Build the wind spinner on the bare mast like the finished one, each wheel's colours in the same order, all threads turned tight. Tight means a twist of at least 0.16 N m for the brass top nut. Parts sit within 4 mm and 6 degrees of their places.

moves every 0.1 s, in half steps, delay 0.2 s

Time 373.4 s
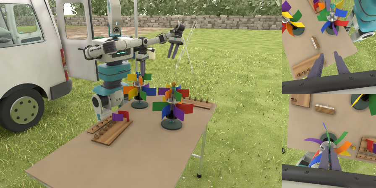C522 R499614639501600500454500411005e444549587 L560588685468591472433500574038e550558765

R500510500
R500510500
R500510500
R500506500
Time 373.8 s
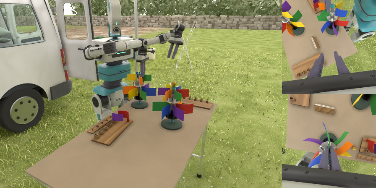C522 R499616639501600500454500411005e445550587 L560588685468591472433500574038e550558765

hold
hold
R500500502500492500500
R502500504500484500500
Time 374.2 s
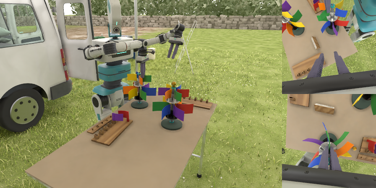C522 R499617639501600500454500411005e445550587 L560588685468591472433500574038e550558765

R503500508500474500500
R503500510500466500500
R503500510500464500500
R503500510500464500500
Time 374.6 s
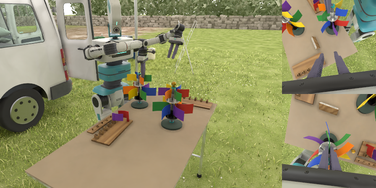C522 R500617640501600500468500405005e445551588 L560588685468591472433500574038e550558765

R503500512500464500500
R501500512500464500500
R501500510500464500500
R499500510500464500500
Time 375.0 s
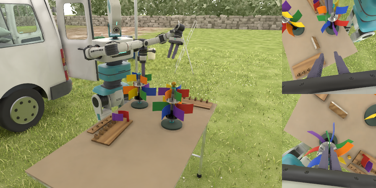C522 R500617643501600500500500400005e448552589 L560588685468591472433500574038e550558765

R499500510500464500500
R499500510500464500500
R497500510500464500500
R495500510500464500500
